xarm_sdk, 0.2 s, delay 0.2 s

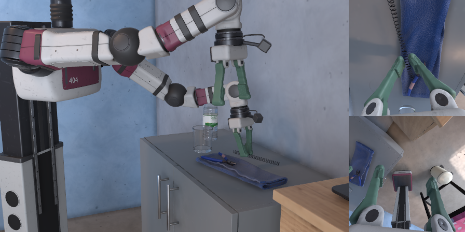R 595 -86 305, 9 -3 -100, -30 -95 0, 100. L 555 281 59, 21 -8 -98, -34 -94 0, 11. Camera 825 -977 457, -38 90 -21, 92 39 0
right.set_servo_cartesian([595.3, -85.6, 304.8, 179.8, -5.4, -17.3])
right.set_gripper_position(850)
left.set_servo_cartesian([554.9, 280.8, 58.9, 179.8, -12.7, -20.0])
left.set_gripper_position(91)

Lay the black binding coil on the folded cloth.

right.set_servo_cartesian([595.3, -85.7, 304.8, 179.8, -5.3, -17.3])
left.set_servo_cartesian([564.0, 251.9, 53.7, 180.3, -14.0, -38.5])
left.set_gripper_position(71)
